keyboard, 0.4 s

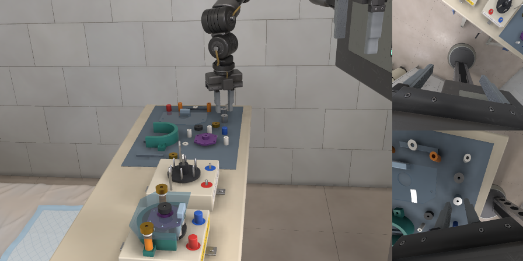R 66 574 1411, -1 100 1, 97 0 26, 31. L 283 220 854, 0 100 0, -18 0 98, 110. Base. Camera 623, -2 42 91, 100 4 0

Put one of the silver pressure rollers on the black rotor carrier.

R> f22
